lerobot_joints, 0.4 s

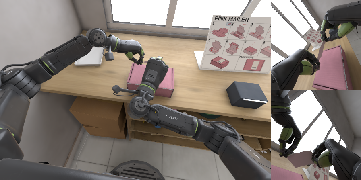R joints 42 9 -75 108 -58 -100 71, 513 -21 1010, 84 -28 -46, 44 -14 89, 0, tips 15 39 124, 23 51 124, 6 48 125, -10 43 56, -22 42 51. L joints 66 37 -64 85 96 -47 -31, 574 65 961, 15 -31 -94, -41 84 -35, 0, tips 15 -44 124, 24 -53 125, 6 -52 126, -10 -41 60, -21 -41 55. Torso joints 412. Base. Head 8 53. Camera 97 13 1373, 59 8 -80, 14 -99 0
{"right_j1.pos": 42.2, "right_j2.pos": 9.4, "right_j3.pos": -74.6, "right_j4.pos": 107.9, "right_j5.pos": -57.9, "right_j6.pos": -99.6, "right_j7.pos": 71.4, "right_grip.pos": 0, "right_thumb_x.pos": 15.1, "right_thumb_y.pos": 39.0, "right_thumb_z.pos": 123.7, "right_index_x.pos": 22.8, "right_index_y.pos": 51.0, "right_index_z.pos": 124.5, "right_middle_x.pos": 5.5, "right_middle_y.pos": 48.4, "right_middle_z.pos": 125.3, "right_ring_x.pos": -10.0, "right_ring_y.pos": 43.2, "right_ring_z.pos": 55.9, "right_little_x.pos": -21.8, "right_little_y.pos": 41.5, "right_little_z.pos": 51.1, "left_j1.pos": 66.2, "left_j2.pos": 37.4, "left_j3.pos": -64.1, "left_j4.pos": 85.1, "left_j5.pos": 96.1, "left_j6.pos": -46.6, "left_j7.pos": -31.1, "left_grip.pos": 0, "left_thumb_x.pos": 15.1, "left_thumb_y.pos": -43.7, "left_thumb_z.pos": 124.4, "left_index_x.pos": 23.8, "left_index_y.pos": -53.2, "left_index_z.pos": 124.8, "left_middle_x.pos": 5.9, "left_middle_y.pos": -51.6, "left_middle_z.pos": 125.7, "left_ring_x.pos": -9.7, "left_ring_y.pos": -40.8, "left_ring_z.pos": 60.4, "left_little_x.pos": -21.4, "left_little_y.pos": -40.6, "left_little_z.pos": 54.7, "t1.pos": 412.2, "forward.pos": 0.0, "left.pos": 0.0, "turn_left.pos": 0.0, "pan.pos": 8.1, "tilt.pos": 52.9}

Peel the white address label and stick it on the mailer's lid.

{"right_j1.pos": 42.7, "right_j2.pos": 9.2, "right_j3.pos": -75.2, "right_j4.pos": 105.9, "right_j5.pos": -57.9, "right_j6.pos": -98.9, "right_j7.pos": 70.6, "right_grip.pos": 0, "right_thumb_x.pos": 14.6, "right_thumb_y.pos": 47.9, "right_thumb_z.pos": 120.7, "right_index_x.pos": 21.9, "right_index_y.pos": 46.7, "right_index_z.pos": 122.7, "right_middle_x.pos": 5.3, "right_middle_y.pos": 43.9, "right_middle_z.pos": 123.1, "right_ring_x.pos": -10.2, "right_ring_y.pos": 43.5, "right_ring_z.pos": 55.7, "right_little_x.pos": -21.4, "right_little_y.pos": 41.5, "right_little_z.pos": 51.1, "left_j1.pos": 66.1, "left_j2.pos": 37.4, "left_j3.pos": -64.0, "left_j4.pos": 85.0, "left_j5.pos": 96.2, "left_j6.pos": -46.6, "left_j7.pos": -31.2, "left_grip.pos": 0, "left_thumb_x.pos": 15.1, "left_thumb_y.pos": -47.8, "left_thumb_z.pos": 123.0, "left_index_x.pos": 23.0, "left_index_y.pos": -50.9, "left_index_z.pos": 124.3, "left_middle_x.pos": 6.0, "left_middle_y.pos": -49.2, "left_middle_z.pos": 124.3, "left_ring_x.pos": -9.9, "left_ring_y.pos": -41.0, "left_ring_z.pos": 60.1, "left_little_x.pos": -21.1, "left_little_y.pos": -40.5, "left_little_z.pos": 54.6, "t1.pos": 412.2, "forward.pos": -0.2, "left.pos": 0.0, "turn_left.pos": 0.0, "pan.pos": 8.2, "tilt.pos": 52.8}
